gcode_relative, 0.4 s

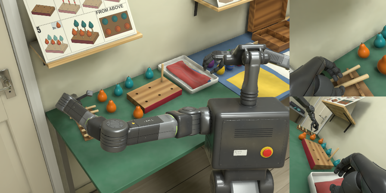R 542 55 128, 6 49 -87, 10 86 50, 26, tips 15 26 125, 21 67 126, 4 68 125, -12 68 122, -27 69 109. L 321 699 58, 24 -23 -94, -92 -37 -15, 18, tips 15 -30 124, 24 -64 126, 6 -63 125, -10 -40 66, -22 -39 60. Base. Camera -870 431 1083, 78 -2 -62, -3 -100 0

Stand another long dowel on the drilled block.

T1 G91 G1 X0.0 Y0.0 Z0.0 A0.0 B0.0 C0.0 S26.9
T2 G91 G1 X2.5 Y-2.5 Z-6.4 A-0.1 B1.2 C-2.5 S17.9
